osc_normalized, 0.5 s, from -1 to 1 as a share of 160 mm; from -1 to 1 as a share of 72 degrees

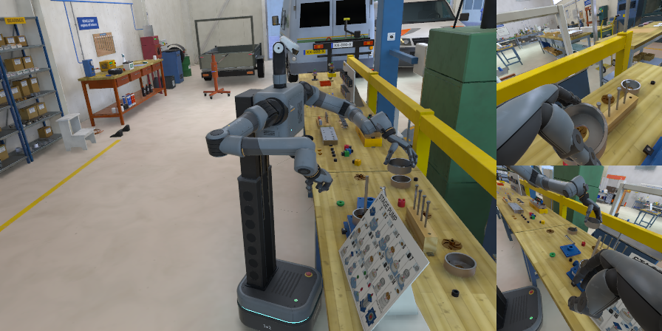R 332 -381 283, -32 27 -91, 64 77 0, 24, tips 17 26 124, 25 67 125, 6 67 125, -13 40 66. L 610 30 259, 2 -42 -91, -100 -5 0, 96, tips 17 13 122, 29 -102 125, 6 -103 125, -17 -98 121. Base. Camera 701 -1641 933, -43 82 -38, 90 43 -7

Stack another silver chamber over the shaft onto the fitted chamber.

[0.000, 0.000, 0.000, 0.000, 0.000, 0.000, 0.49, 0.000, 0.000, 0.000, 0.000, 0.000, 0.000, 0.000, 0.000, 0.000, 0.000, 0.000, 0.000, -0.296, -0.600, 0.222, 0.001, -0.004, -0.162, -0.75, 0.000, 0.000, 0.000, 0.000, 0.000, 0.000, 0.000, 0.000, 0.000, 0.000, 0.000, 0.000, 0.000, 0.000, 0.000]
